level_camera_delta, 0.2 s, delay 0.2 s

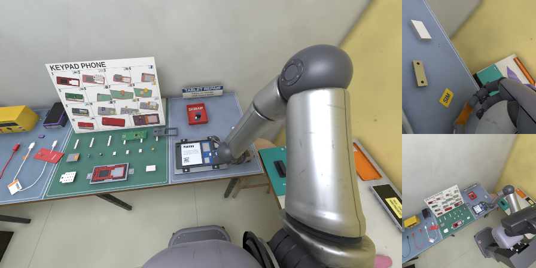R 161 607 290, -3 100 5, 92 0 40, 19, tips 14 17 91, 14 60 92, 6 37 58, -8 35 52. Base. Camera 1441, 0 82 57, 100 0 0

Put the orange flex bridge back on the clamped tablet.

R411477521504524502485t500508497i501491496m500500499r500500498 B500500500
